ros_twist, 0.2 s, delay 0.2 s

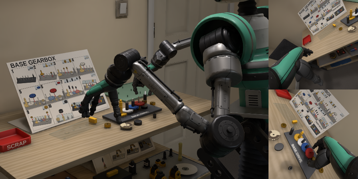R 503 -22 105, 0 0 -100, 94 33 0, 28, tips 15 17 124, 15 76 126, 6 44 75, -10 40 66, -21 39 60. L 315 456 174, 0 0 -100, -100 0 0, 96, tips 15 12 123, 21 -106 124, 4 -106 125, -13 -107 122, -28 -104 102. Base. Camera -413 1284 580, 57 -77 -28, -80 -59 0

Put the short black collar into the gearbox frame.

right_twist: {linear: {x: -0.098, y: 0.012, z: -0.089}, angular: {x: -0.01, y: -0.02, z: 0.34}}
right_gripper: {position: 0.017}
right_thumb: {thumb_x: 0.005, thumb_y: -0.002, thumb_z: -0.002}
right_index: {index_x: 0.003, index_y: -0.019, index_z: -0.007}
right_middle: {middle_x: 0.000, middle_y: 0.000, middle_z: 0.000}
right_ring: {ring_x: 0.000, ring_y: 0.000, ring_z: 0.000}
right_little: {little_x: 0.000, little_y: 0.000, little_z: 0.000}
left_twist: {linear: {x: 0.000, y: 0.000, z: 0.000}, angular: {x: 0.00, y: 0.00, z: 0.00}}
left_gripper: {position: 0.096}
left_thumb: {thumb_x: 0.000, thumb_y: 0.000, thumb_z: 0.000}
left_index: {index_x: 0.000, index_y: 0.000, index_z: 0.000}
left_middle: {middle_x: 0.000, middle_y: 0.000, middle_z: 0.000}
left_ring: {ring_x: 0.000, ring_y: 0.000, ring_z: 0.000}
left_little: {little_x: 0.000, little_y: 0.000, little_z: 0.000}
cmd_vel: {linear: {x: 0.000, y: 0.000}, angular: {z: 0.00}}
